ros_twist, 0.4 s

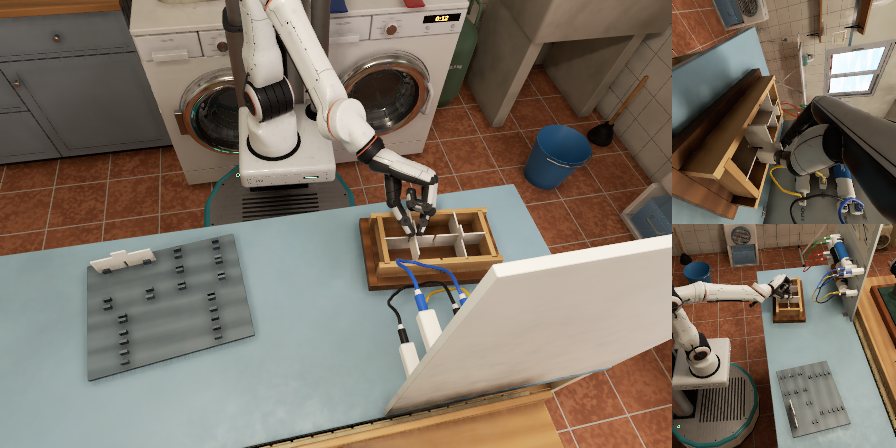R 554 305 926, 71 8 -70, 1 99 12, 0, tips 22 57 176, 24 76 178, 9 64 89, -15 61 79, -30 57 77. Camera 1043 23 1733, -54 11 -84, 13 99 5

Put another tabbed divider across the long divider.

twist: {linear: {x: -0.001, y: 0.000, z: -0.023}, angular: {x: 0.00, y: 0.00, z: 0.00}}
gripper: {position: 0.000}
thumb: {thumb_x: 0.000, thumb_y: 0.000, thumb_z: 0.000}
index: {index_x: 0.000, index_y: 0.000, index_z: 0.000}
middle: {middle_x: 0.000, middle_y: 0.000, middle_z: 0.000}
ring: {ring_x: 0.000, ring_y: 0.000, ring_z: 0.000}
little: {little_x: 0.000, little_y: 0.000, little_z: 0.000}
